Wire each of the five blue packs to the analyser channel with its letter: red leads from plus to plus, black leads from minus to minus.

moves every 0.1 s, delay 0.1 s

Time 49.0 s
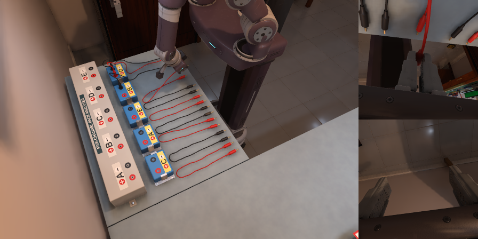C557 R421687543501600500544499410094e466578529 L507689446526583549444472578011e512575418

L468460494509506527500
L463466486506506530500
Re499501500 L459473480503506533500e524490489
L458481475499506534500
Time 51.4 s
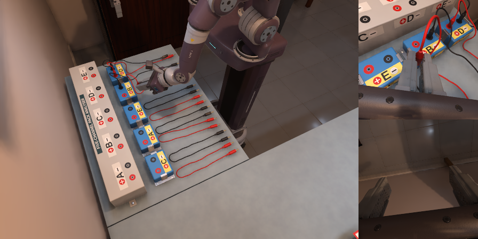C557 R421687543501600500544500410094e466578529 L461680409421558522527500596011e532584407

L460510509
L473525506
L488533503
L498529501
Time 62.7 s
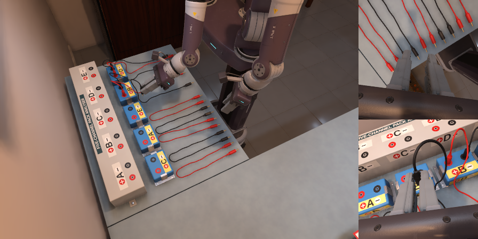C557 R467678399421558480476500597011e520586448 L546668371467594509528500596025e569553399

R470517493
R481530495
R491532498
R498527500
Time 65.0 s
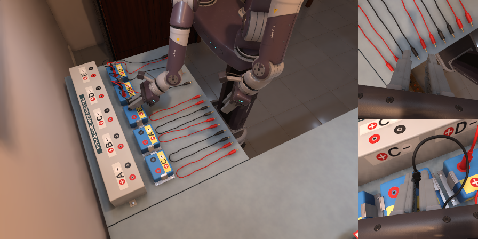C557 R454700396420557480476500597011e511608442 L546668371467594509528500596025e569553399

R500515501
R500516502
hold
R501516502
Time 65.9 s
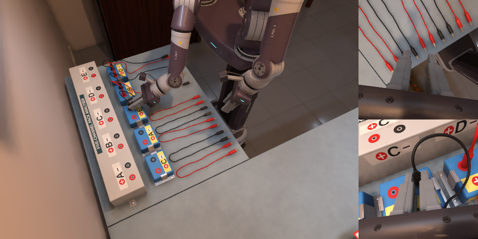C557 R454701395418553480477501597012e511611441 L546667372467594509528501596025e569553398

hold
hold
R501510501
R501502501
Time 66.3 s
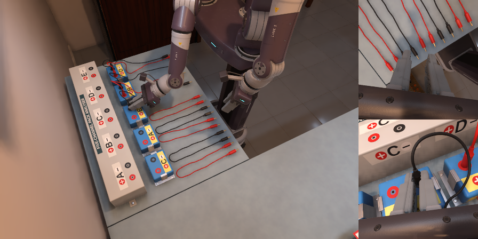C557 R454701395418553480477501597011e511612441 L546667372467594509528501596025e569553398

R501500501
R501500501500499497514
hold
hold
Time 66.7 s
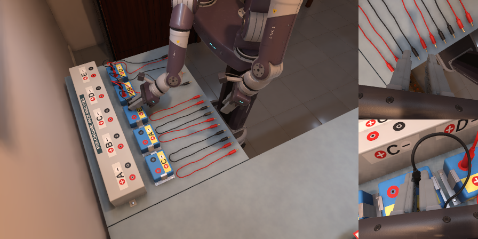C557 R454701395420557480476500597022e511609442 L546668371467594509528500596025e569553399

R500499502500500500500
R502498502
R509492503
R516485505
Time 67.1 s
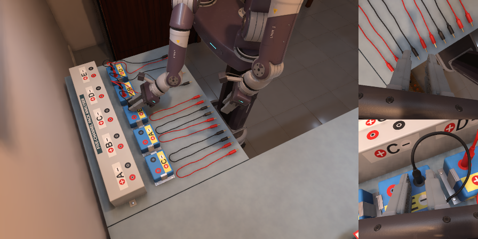C557 R454701395421557480476500597025e511609442 L546668371467594509528500596025e569553399

R522477506
R524473507
R520475506
R515481505
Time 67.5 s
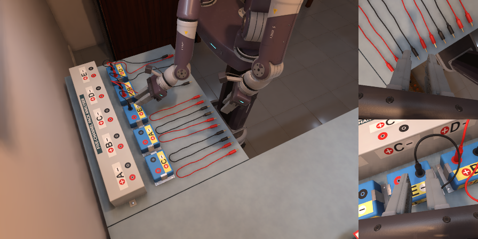C557 R463692398421557479475500597025e516599444 L546668371467594509528500596025e569553399

R508489503
R502496502
hold
hold
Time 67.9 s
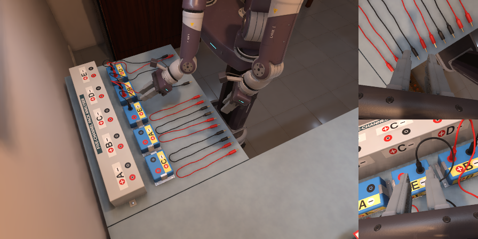C557 R467687399421557480475500597025e519594445 L546668371467594509528500596025e569553399

R502498501496496494500
R505498501493492488500
R510498503492491485500
R516500504492490482500
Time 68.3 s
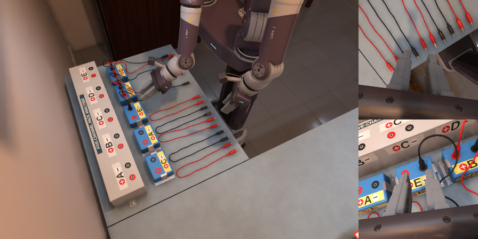C557 R468686398427563472470507595025e517590449 L546668371467594509528500596025e569553399

R525502505493488477500
R535505507495487474500
R546508509499486471500
R553511511503487469500
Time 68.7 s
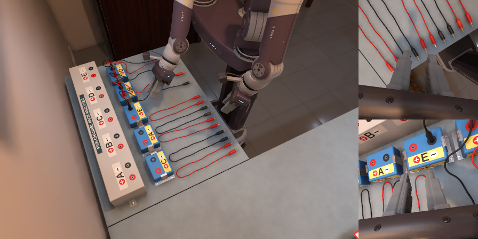C557 R479688400457578455460528587025e515583461 L546668371467594509528500596025e569553399

R557513513508488470500
R557514513512488472500
R555515510516489474500e497509483
R551516508519491476500e496514474
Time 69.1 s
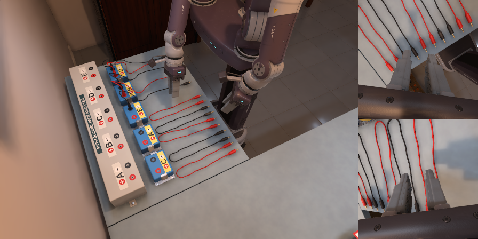C557 R502694406502592461459536584025e515585468 L546668371467594509528500596025e569553398

R542515508520492480500
R532513507520493484500
R523511505519495489500
R516510503518496492500
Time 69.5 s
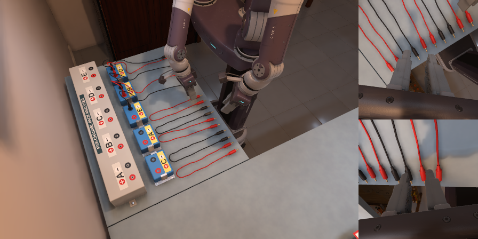C557 R521700409533594492458522588025e514592456 L546668371467594509528500596025e569552398

R510509502517497493500
R506508502515497495500
R503505502509498498500
R501501501
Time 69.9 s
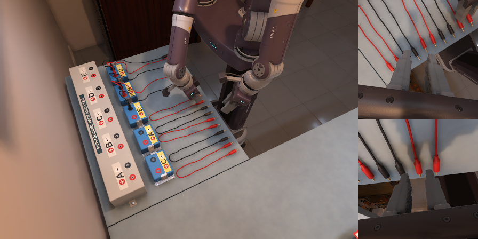C557 R526704410542589519455502589025e514603446 L546668371467594509528500596025e569552399

R500499501500500500500
hold
R501500501500500499497
R506506503501501496500
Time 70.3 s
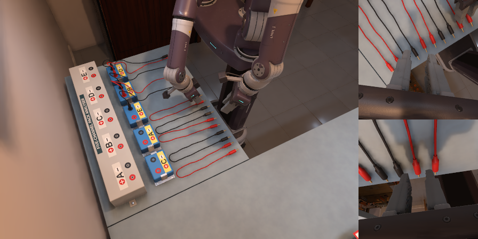C557 R526705410542588522454500589025e513604445 L546668371467594509528500596025e569552398

R510512505503501494500
R509514504503501493500
R505513503502501494500
R503510502502501496500
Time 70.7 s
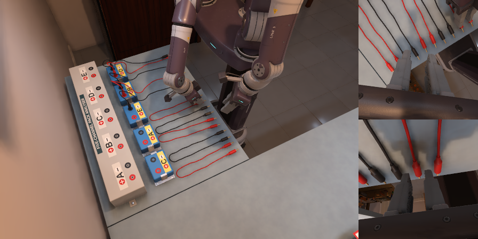C557 R529709411549584524455500589022e513610443 L546668371467594509528500596025e569552398

R501508501
R500505501
R500502501499500500478
hold
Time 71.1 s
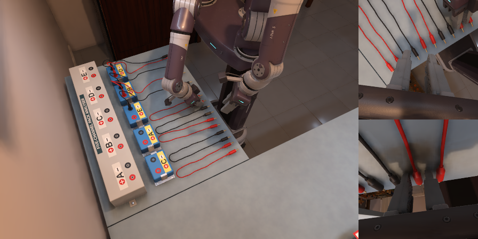C557 R529713412552582526456500590022e512615442 L546668371467594509528500596025e569552398

hold
hold
R501499500
R501495500
R500487501499500500500
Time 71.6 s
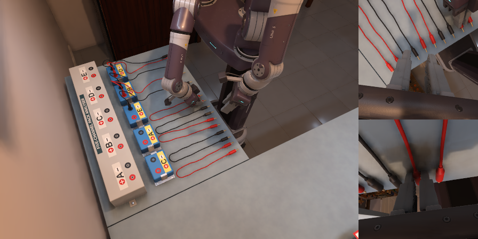C557 R529713412552582525456500590011e512615442 L546668371467594509528500596025e569552398

R500477502494500501500
R499469502488501502500
R496462501483501503500
R493456500480501505500
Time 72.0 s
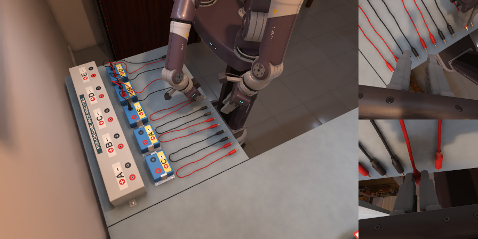C557 R529704411551585517457508590011e512604446 L546668371467594509528500596025e569552398

R488452498477502508500e508451542
R482451496475502511500
R474452494474503515500
R468456491474504519500
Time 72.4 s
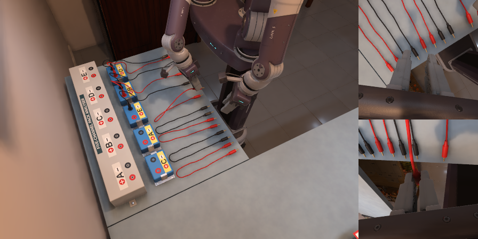C557 R524684410540590484457534583011e515582465 L546668371467594509528500596025e569553398

R461464488475506523500e511477537
R455472485478508526500e510485527
R451483484483510530500e509497515
R450493485488512532500
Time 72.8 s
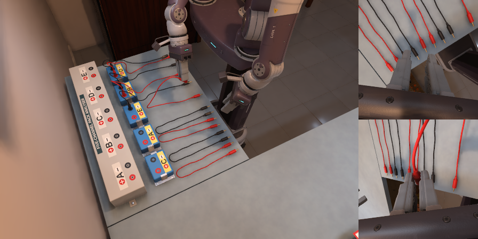C557 R507668404508585448449548571011e520571482 L546668371467594509528500596025e569552398

R453502487494513532500
R458510487498514530500e501516470
R467516489502513526500e500517459 Le500499499
R475518491504512522500
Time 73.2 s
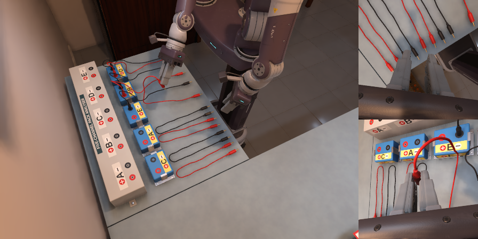C557 R487669398461572442444531577011e522576477 L546667372467594509528501596025e569552398

R482520494506511518500
R487521496507510515500
R491519498506508512500
R495515499505506509500
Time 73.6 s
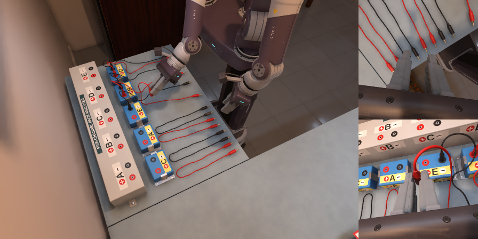C557 R478677395434562457451508587011e523586460 L546668371467594509528500596025e569552398

R499508499503503505500
hold
R500500501
R500500502
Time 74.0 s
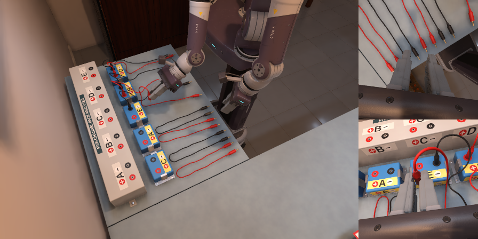C557 R477682394426557464456500590011e524592455 L546668371467594509528500596025e569552398

hold
hold
R489489495
R477480489
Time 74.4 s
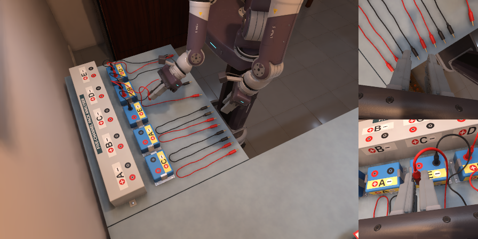C557 R477682394427558464456500590011e524592455 L546668371467594509528500596025e569552398

R469487485
R466500484
R472516487
R483528491
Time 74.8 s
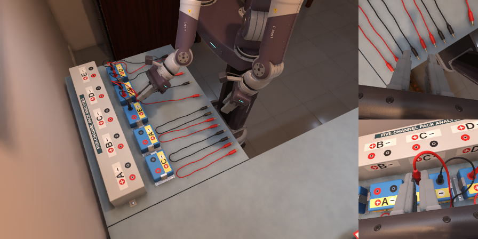C557 R464678388427558464456500590011e517592453 L546668371467594509528500596025e569552398

R492531496
R498527499
R501521501
R501515502
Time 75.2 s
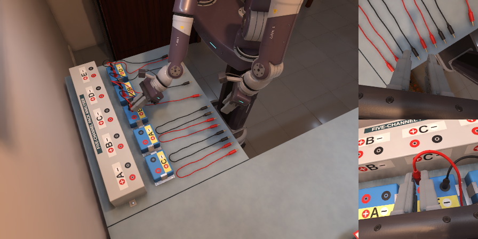C557 R459690385427558464456500590011e514603448 L546668371467594509528500596025e569552398

R501508501
hold
hold
hold
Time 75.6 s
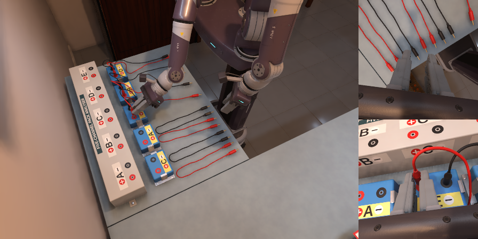C557 R459695385427558464456500590011e513607448 L546668371467594509528500596025e569552398

R500503502
R500507502
R500508501
R501509501
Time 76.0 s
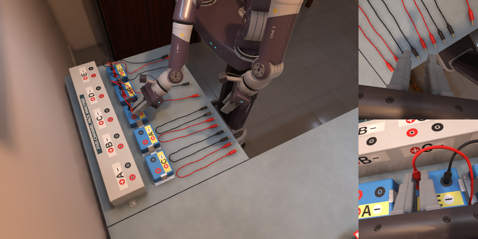C557 R459696385427558464456500590011e513609447 L546668371467594509528500596025e569552398

R501510501
R501512501
R501514501
R501516501
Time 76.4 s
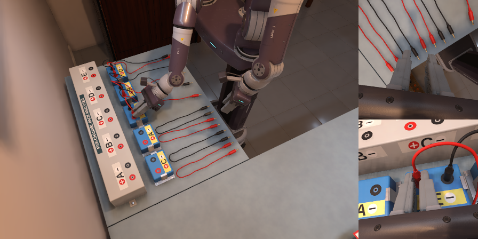C557 R459700385426556464456500590011e513612447 L546668371467594509528500596025e569552398

R501514502
hold
hold
R501507502 L511498505499503496500
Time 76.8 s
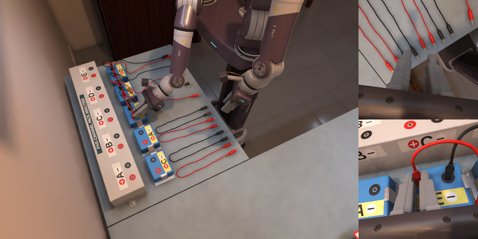C557 R459701385425554463457501590011e513615446 L546667372467594509528501596025e569553398

R501502502 L523495510498506492500
R501500502 L528496513497507492500
R501500502501500498514 L528500514497506493500
L523501512498505493500
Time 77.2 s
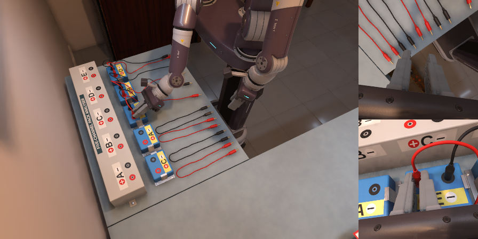C557 R459701385426557464456500590011e513613447 L554667375476597508534501594025e571550403

R502499502 L516500509498505494500
R507493504 L509500505499504496500
R513487507
R519481510
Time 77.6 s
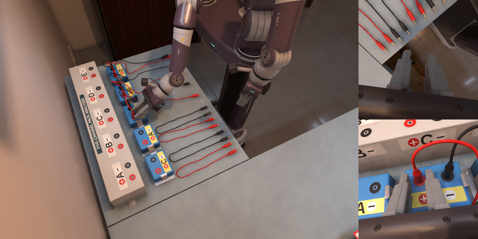C557 R460700385426557464456500590025e514611447 L562667378484598507541500591025e572549406

R522478511500499499500
R519483504496497494500
R513490493493494488500
R515494479491492484500
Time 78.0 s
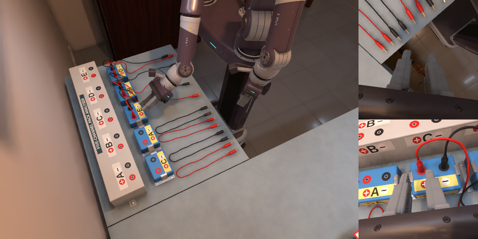C557 R469692388430559461454504589025e518601451 L562667378484598507541500591025e572549406

R521494468491491482500e497496505 Le500498496
R529495461492490482500
R536496459494490481500
R543497464496490479500
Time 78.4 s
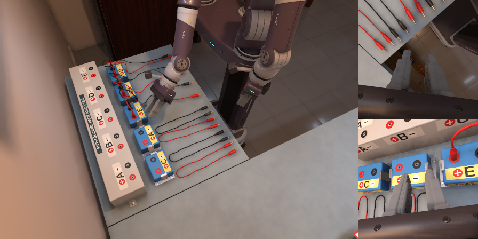C557 R478690375452569445447527580025e517599453 L562667378484598507541500591025e572548405

R549498471497489478500
R554499479499489477500
R556500486502489477500
R558502493505489478500
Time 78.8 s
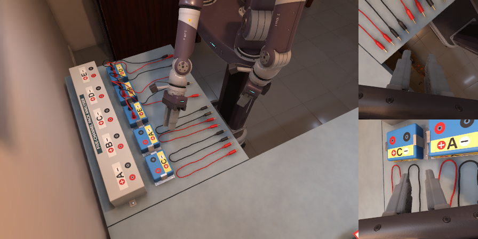C557 R499690362484577438448547572025e518597448 L562667378484598507541500591025e572548405

R559505500508490478500
R558507509513490478500
R555509518517490480500
R548512529522491482500
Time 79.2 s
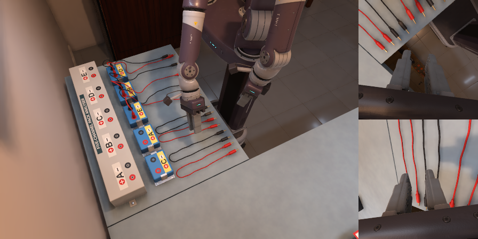C557 R524692362519584449454554571025e520593439 L562667378484598507541500591025e572548405

R537513538526492485500
R518513545527494489500
R500511546526496494500
R490510541522498497500
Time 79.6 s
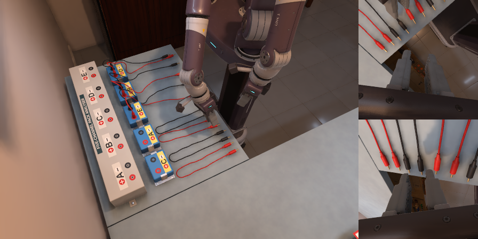C557 R540697377542589484456535583025e521596435 L562667378484598507541500591025e572548405

R488508532519498499500
R490508522519499501500
R492508515517499502500
R496505508510500502500
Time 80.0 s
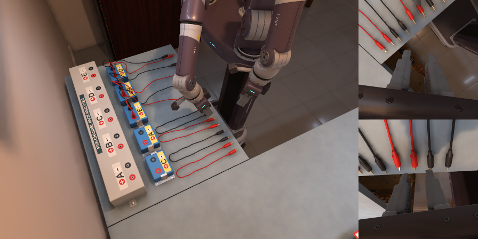C557 R535701390543589513455509589025e518602433 L562667379484598507541500591025e572548405

R499501503504500501500
hold
hold
B500501500
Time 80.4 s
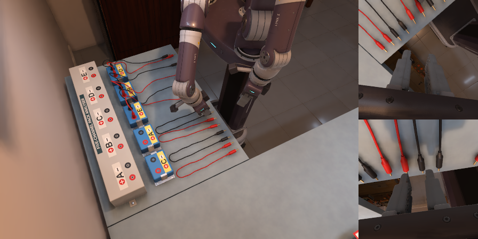C557 R534702392542588522454500589025e518607432 L562667378484598507541500591025e572548405

B500508500
B500520500
B499533499
B499544499
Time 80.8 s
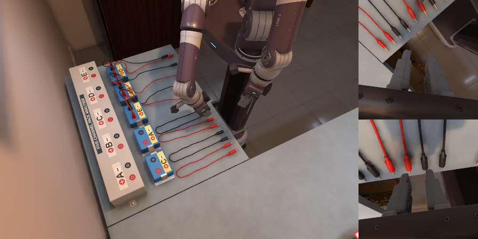C557 R535702390542588521454500589025e520607429 L563667376484599507541500591025e574548401

B499550499
B499552499
B499549499
B499542499
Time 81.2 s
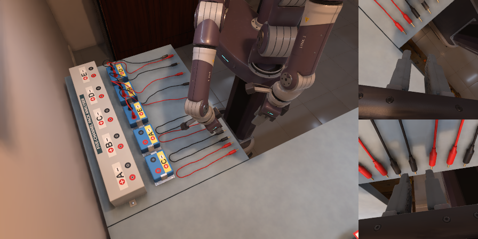C557 R545703369542588522454500589025e529607410 L573668356484598507541500591025e583548382

B499532499
L499498504499500500500 B500519500
hold
L498498504
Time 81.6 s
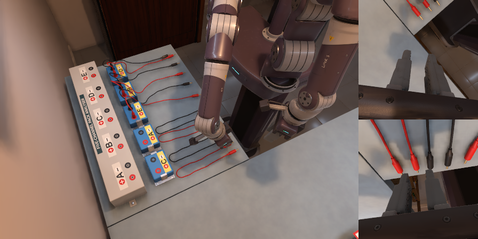C557 R552703356542588522455500589025e536606397 L580668343484598507541500591025e590548370

hold
hold
hold
hold
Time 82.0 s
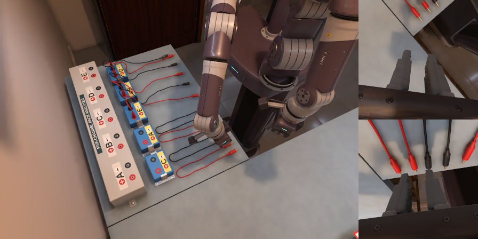C557 R551702358542588521455500589025e536607397 L579667344484599507541500591025e590548370

hold
hold
hold
hold
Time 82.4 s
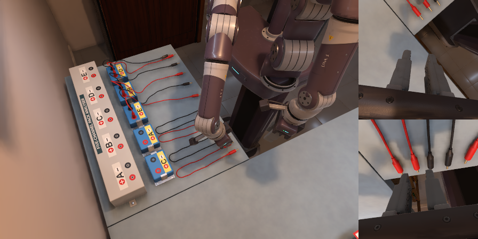C557 R552702357542588521455500589025e536607397 L579667343484598507541500591025e590548370

R506509502501500497497
R510519503503499494500
R508521503504499493500
R505518502503499493500
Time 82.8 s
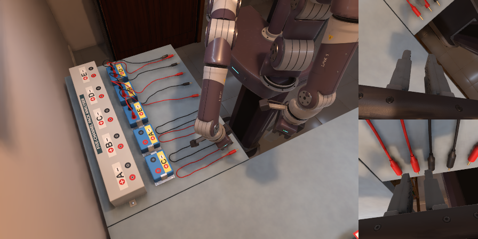C557 R554707357545586524454500589022e536613396 L579667343484598507541500591025e590548370

R502513501
R501509501
R501505501
R500502501500500500478
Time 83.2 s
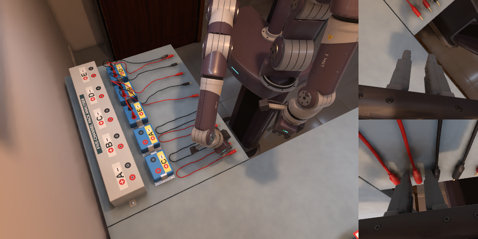C557 R555713358550582527453500588022e535623396 L579667343484598507541500591025e590548370

hold
hold
hold
R501501501
R501496501
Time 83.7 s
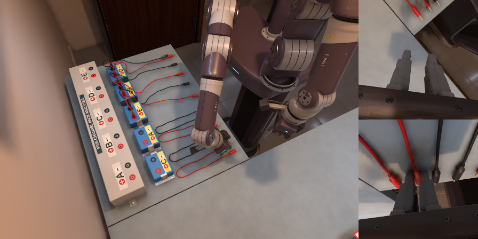C557 R555713358551582527453500588011e535624396 L579667343484598507541500591025e590548370

R501489501499501500500
R500478501494501500500
R498468501489500501500
R495459501485500502500
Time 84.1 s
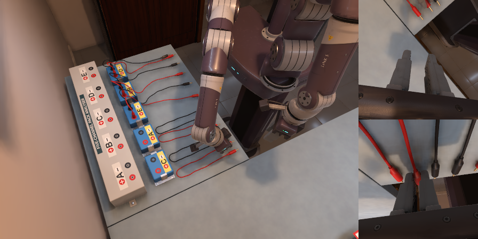C557 R555709357551583523454503589011e534616396 L579667343484598507541500591025e590548370

R492453500482501504500
R487450498479501506500
R481450496477501508500
R474453494476502512500
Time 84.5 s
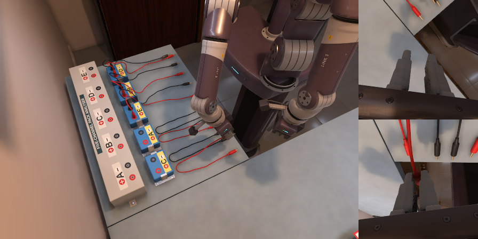C557 R551689356546589498454525585011e534587404 L579667343484598507541500591025e590548370

R467457491476503515500
R459464488476504520500
R453472485477505525500
R453483485482505527500
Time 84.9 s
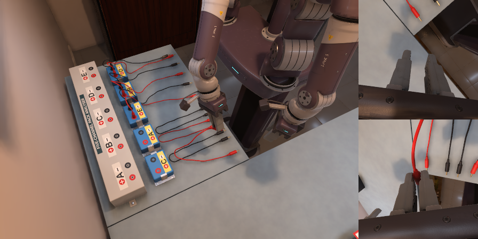C557 R537671352525589463449545574011e534568419 L579667343484598507541500591025e590548370

R456493486486506527500
R459503486490507528500
R461511488493508530500
R467515489495508529500
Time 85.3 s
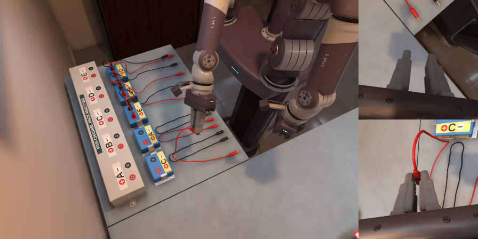C557 R517668345486581443438538569011e536570425 L579667343484598507541500591025e590548370

R475517491498507525500
R482519492500506522500
R487521494501506519500
R491519496502505516500
